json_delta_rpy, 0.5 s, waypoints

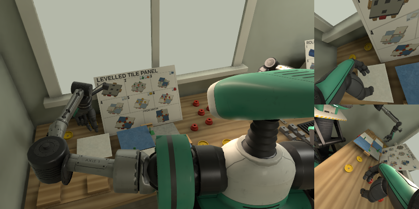R 513 -202 157, 0 0 -100, -24 97 0, 26, tips 15 26 124, 24 68 125, 6 68 125, -10 40 66, -22 39 60. L 440 498 125, -33 -25 -91, -72 -55 42, 39, tips 14 -20 124, 24 -74 125, 6 -74 126, -10 -41 66, -21 -39 60. Base. Camera -300 258 798, 80 -5 -60, -6 -100 0

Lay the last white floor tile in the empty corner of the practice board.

{"right": {"position": {"x": 0.5, "y": -0.4, "z": -0.4}, "thumb": {"thumb_x": 0.1, "thumb_y": 0.1, "thumb_z": 0.0}, "index": {"index_x": 0.0, "index_y": 0.2, "index_z": 0.1}, "middle": {"middle_x": 0.0, "middle_y": 0.5, "middle_z": 0.0}, "ring": {"ring_x": -0.1, "ring_y": 0.0, "ring_z": -0.1}, "little": {"little_x": 0.2, "little_y": 0.0, "little_z": 0.1}}, "left": {"position": {"x": 30.2, "y": 31.6, "z": -16.4}, "rotation": {"roll": -7.0, "pitch": 9.9, "yaw": -18.2}, "thumb": {"thumb_x": 0.1, "thumb_y": 0.2, "thumb_z": 0.0}, "index": {"index_x": 0.0, "index_y": -0.1, "index_z": 0.0}, "middle": {"middle_x": 0.0, "middle_y": -0.1, "middle_z": 0.0}, "ring": {"ring_x": -0.1, "ring_y": -0.2, "ring_z": -0.9}, "little": {"little_x": 0.3, "little_y": 0.1, "little_z": 0.1}}, "base": {"forward": 0.0, "left": 0.1, "turn_left": 0.0}}
